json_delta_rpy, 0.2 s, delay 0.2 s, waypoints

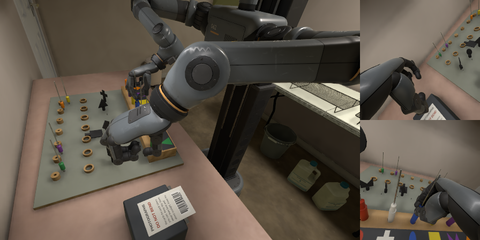R 471 -1 948, 22 24 -94, 92 -36 12, 0, tips 17 39 122, 24 52 123, 6 58 124, -14 43 56. L 571 352 1023, 0 0 -100, -96 28 0, 20, tips 17 -21 108, 26 -72 109, 6 -44 74, -13 -40 66. Base. Camera 621 606 1315, -40 -69 -60, -90 43 10

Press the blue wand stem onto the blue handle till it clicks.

{"right": {"position": {"x": -0.4, "y": -0.6, "z": -11.2}, "thumb": {"thumb_x": 1.1, "thumb_y": 20.4, "thumb_z": -8.3}, "index": {"index_x": -1.1, "index_y": -7.4, "index_z": -3.5}, "middle": {"middle_x": 0.0, "middle_y": -17.9, "middle_z": -10.0}, "ring": {"ring_x": 0.1, "ring_y": 0.0, "ring_z": -0.1}}, "left": {"position": {"x": 0.0, "y": -0.1, "z": 0.3}, "rotation": {"roll": 0.0, "pitch": 0.1, "yaw": -0.1}, "thumb": {"thumb_x": 0.1, "thumb_y": 0.6, "thumb_z": 0.5}, "index": {"index_x": 0.2, "index_y": -0.5, "index_z": -0.7}, "middle": {"middle_x": 0.0, "middle_y": 0.1, "middle_z": -0.8}, "ring": {"ring_x": -0.1, "ring_y": 0.0, "ring_z": 0.1}}, "base": {"forward": -0.2, "left": 0.0, "turn_left": 0.0}}
